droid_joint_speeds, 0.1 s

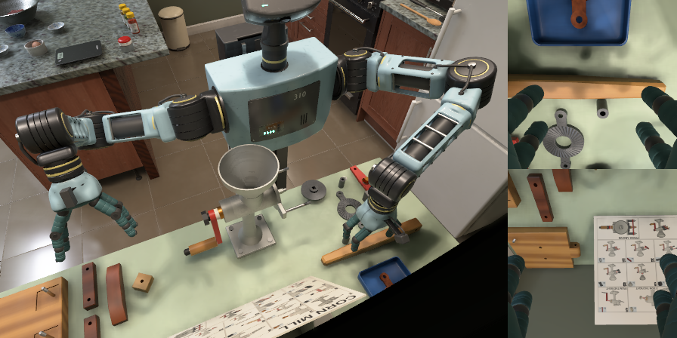R joints 116 122 -73 125 100 -100 -86, 300 -490 292, 50 0 -87, 0 100 0, 112, tips 19 -66 131, 19 66 131, -19 66 131, -19 -66 131. L joints 108 32 -109 108 -78 77 -19, 428 87 112, 0 1 -100, -1 -100 -1, 83, tips 18 50 131, 19 -50 131, -19 -50 131, -19 50 131. Torso joints 702. Base. Camera 704 -290 832, -62 20 -76, 37 93 -5

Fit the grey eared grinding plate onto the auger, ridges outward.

[0.03, 0.05, 0.05, 0.06, 0.04, -0.04, 0.01, 0.00, 0.000, 0.000, 0.000, 0.000, 0.000, 0.000, 0.000, 0.000, 0.000, 0.000, 0.000, 0.000, 0.03, 0.06, 0.00, 0.10, -0.01, -0.01, 0.04, 0.26, 0.000, 0.000, 0.000, 0.000, 0.000, 0.000, 0.000, 0.000, 0.000, 0.000, 0.000, 0.000, 0.000, -0.039, 0.019, 0.00]
